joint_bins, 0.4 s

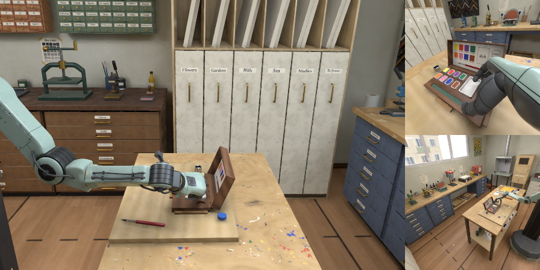R joints 102 32 64 50 -76 -16, 153 -654 83, 64 17 -75, 26 -97 0, 44, tips 20 11 147, 20 97 144, 8 53 89, -13 48 79. Torso joints 714. Base. Camera -943 -662 713, 94 -4 -35, -4 -100 1

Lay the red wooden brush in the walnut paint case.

136 139 114 129 95 87 50 130 139 117 130 117 121 128 128 128 128 128 128 128 128 128 128
